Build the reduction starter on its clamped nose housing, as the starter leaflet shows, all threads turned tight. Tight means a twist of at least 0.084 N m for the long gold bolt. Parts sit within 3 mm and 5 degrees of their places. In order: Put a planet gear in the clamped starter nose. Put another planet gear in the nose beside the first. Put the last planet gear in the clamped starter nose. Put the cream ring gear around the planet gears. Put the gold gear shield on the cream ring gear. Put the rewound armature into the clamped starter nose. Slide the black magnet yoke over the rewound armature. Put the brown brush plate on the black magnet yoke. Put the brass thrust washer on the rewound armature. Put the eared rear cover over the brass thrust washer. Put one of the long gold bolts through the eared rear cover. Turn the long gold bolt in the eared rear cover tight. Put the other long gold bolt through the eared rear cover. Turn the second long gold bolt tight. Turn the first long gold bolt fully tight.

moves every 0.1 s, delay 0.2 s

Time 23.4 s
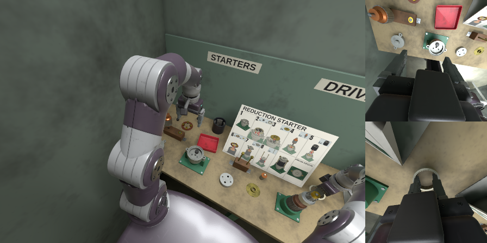C549 R664697305499600500594500535033e619594276 L507630367500600500587500451094e484540311

R498499499500500500540
R499499499500500500540
R499499500500500500540
R499499500500500500540
R499499500500500500540
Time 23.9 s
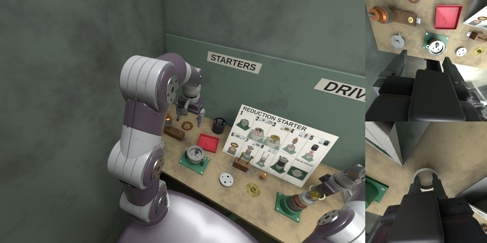C549 R664697305500600500594500535033e619594276 L507630367500600500587500451094e484540311

R499499499500500500540
R499499499500500500540
R499498499500500500540
R499494499500500500540
R498485499501500500540
R496474497501501500540
R493463493500505500540
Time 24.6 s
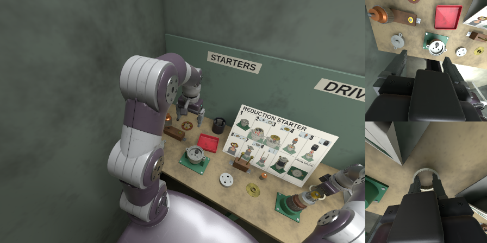C549 R664696305500600500594500535033e619593276 L507630367500600500587500451094e484540311

R489456489500508500540
R485452486500510500540
R483451485500511500540
R483450485499512500540
